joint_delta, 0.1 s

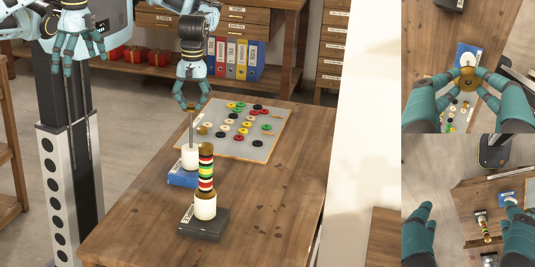R joints 171 81 -138 114 -67 115 124, 344 -378 452, 0 0 -100, 0 100 0, 112, tips 19 -66 131, 19 66 131, -19 66 131, -19 -66 131. L joints 78 1 -76 75 75 -96 97, 471 -77 253, 2 -6 -100, -90 -44 1, 21, tips 20 18 129, 19 -19 130, -19 -22 130, -19 23 131. Torso joints 870. Base. Camera 1265 -1345 953, -45 76 -47, 85 52 1

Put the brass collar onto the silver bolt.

R500501500500499500500500t500500500i500500500m500500500r500500500 L488505494506491513500485t498480491i500533482m500535482r500463481 B500500500
